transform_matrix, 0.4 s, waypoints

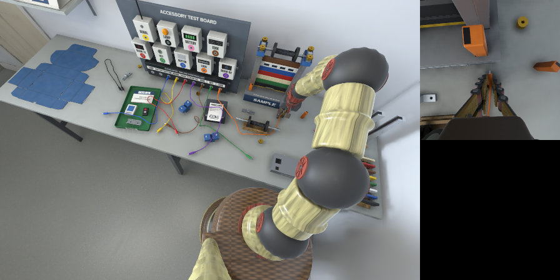R 643 -191 23, 18 -5 -98, -29 -96 -1, 11. Base. Camera 39 193 909, 43 2 -90, 5 -100 0
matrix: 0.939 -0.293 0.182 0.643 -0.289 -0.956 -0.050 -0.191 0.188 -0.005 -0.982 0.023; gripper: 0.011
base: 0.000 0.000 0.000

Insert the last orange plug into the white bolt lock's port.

matrix: 0.896 -0.410 0.170 0.626 -0.404 -0.912 -0.071 -0.206 0.184 -0.005 -0.983 0.031; gripper: 0.000
